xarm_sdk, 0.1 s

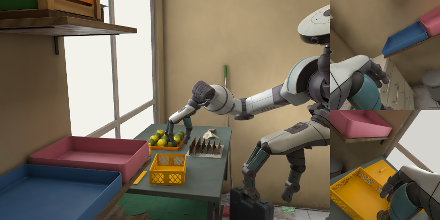R 657 -285 156, -1 0 -100, 100 -1 -1, 31, tips 22 33 153, 33 84 155, 9 85 155. L 537 489 272, 21 3 -98, -97 -13 -21, 59, tips 21 -18 154, 34 -97 155, 9 -98 155. Base. Camera 788 1090 574, -5 -98 -19, -100 5 -2
right.set_servo_cartesian([657.1, -284.7, 155.8, -179.7, 0.2, 89.6])
right.set_gripper_position(221)
right.move_thumb(21.9, 32.7, 153.5)
right.move_index(33.5, 83.6, 154.9)
right.move_middle(9.0, 84.5, 154.7)
left.set_servo_cartesian([536.9, 489.2, 272.1, -168.0, 0.3, -82.4])
left.set_gripper_position(424)
left.move_thumb(20.8, -17.9, 153.6)
left.move_index(33.9, -97.4, 154.5)
left.move_middle(9.1, -98.1, 154.6)
base.move(0.0, 0.0, 0.0)

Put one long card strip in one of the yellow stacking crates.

right.set_servo_cartesian([639.2, -335.4, 153.8, -179.7, 0.2, 86.6])
right.set_gripper_position(134)
right.move_thumb(20.9, 36.7, 153.5)
right.move_index(33.5, 77.6, 154.9)
right.move_middle(9.0, 77.0, 154.6)
left.set_servo_cartesian([536.1, 488.7, 272.8, -168.0, 0.3, -82.4])
left.set_gripper_position(427)
left.move_thumb(20.8, -18.0, 153.6)
left.move_index(33.9, -98.4, 154.5)
base.move(-0.1, -0.1, 0.0)
